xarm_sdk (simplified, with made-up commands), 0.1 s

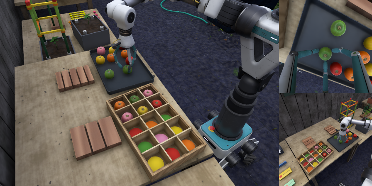R 509 -428 42, 0 0 -100, -24 -97 0, 54, tips 0 -33 200, 29 17 200, -29 17 200. Base. Camera 927 349 736, -38 -59 -71, -84 54 1
arm.set_servo_cartesian([508.7, -427.5, 42.3, 179.9, -0.2, -14.1])
arm.set_gripper_position(261)
arm.move_thumb(0.0, -33.3, 199.7)
arm.move_index(28.7, 16.6, 199.7)
arm.move_middle(-28.8, 16.5, 200.0)
base.move(0.0, 0.0, 0.0)

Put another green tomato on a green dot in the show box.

arm.set_servo_cartesian([508.2, -427.3, 40.1, 180.0, -0.2, -14.1])
arm.set_gripper_position(262)
arm.move_thumb(0.0, -33.4, 199.7)
arm.move_index(28.9, 16.6, 199.7)
arm.move_middle(-28.9, 16.7, 200.0)
base.move(0.0, -0.1, 0.0)
